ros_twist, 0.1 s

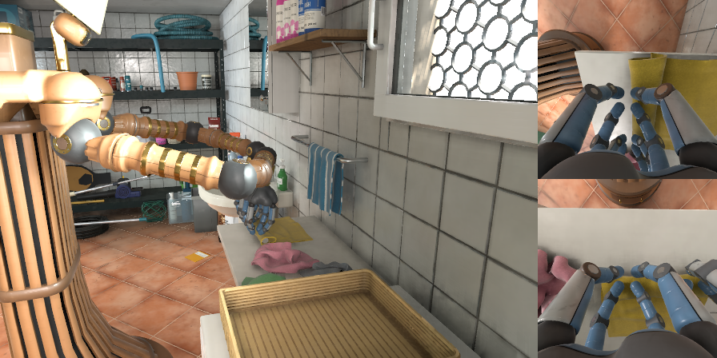R 638 -48 50, -15 1 -99, 73 67 -11, 24, tips 0 -22 179, 22 0 179, 0 22 179, -22 0 179. L 640 86 51, -15 1 -99, 73 67 -11, 24, tips 0 22 179, 22 0 179, 0 -22 179, -23 -1 180. Base. Camera 265 -1393 611, 29 92 -25, 95 -31 -1

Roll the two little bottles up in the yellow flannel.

right_twist: {linear: {x: -0.074, y: 0.005, z: -0.003}, angular: {x: 0.00, y: 0.00, z: 0.00}}
right_gripper: {position: 0.030}
right_thumb: {thumb_x: 0.000, thumb_y: 0.000, thumb_z: 0.000}
right_index: {index_x: 0.000, index_y: 0.000, index_z: 0.000}
right_middle: {middle_x: 0.000, middle_y: 0.000, middle_z: 0.000}
right_ring: {ring_x: 0.000, ring_y: 0.000, ring_z: 0.000}
left_twist: {linear: {x: -0.075, y: 0.003, z: 0.000}, angular: {x: 0.00, y: 0.00, z: 0.00}}
left_gripper: {position: 0.025}
left_thumb: {thumb_x: 0.000, thumb_y: 0.000, thumb_z: 0.000}
left_index: {index_x: 0.000, index_y: 0.000, index_z: 0.000}
left_middle: {middle_x: 0.000, middle_y: 0.000, middle_z: 0.000}
left_ring: {ring_x: 0.000, ring_y: 0.000, ring_z: 0.000}
cmd_vel: {linear: {x: 0.000, y: 0.000}, angular: {z: 0.00}}
